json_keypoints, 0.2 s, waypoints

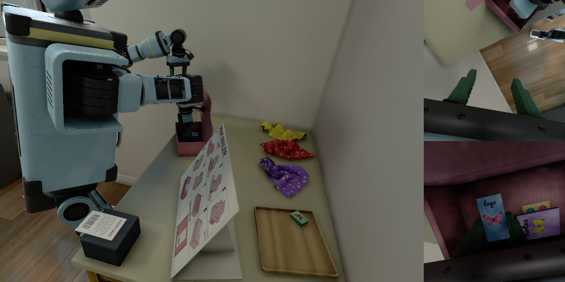R 490 75 43, 13 -6 -99, -44 -90 0, 37. L 528 251 269, -2 -1 -100, -100 0 2, 58. Base. Camera -113 -837 652, 55 66 -51, 79 -61 7
{"right": {"points": [473.5, 82.7, 161.5, 502.2, 100.6, 42.9, 477.2, 49.4, 42.8]}, "left": {"points": [530.7, 251.9, 389.1, 488.9, 251.3, 270.1, 567.1, 251.3, 268.3]}, "base": [0.0, 0.0, 0.000]}

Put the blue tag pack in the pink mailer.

{"right": {"points": [474.6, 80.7, 138.5, 506.6, 105.4, 19.9, 475.0, 40.7, 19.8]}, "left": {"points": [530.7, 252.0, 388.9, 488.9, 251.3, 269.8, 567.0, 251.4, 268.1]}, "base": [0.0, 0.1, 0.000]}
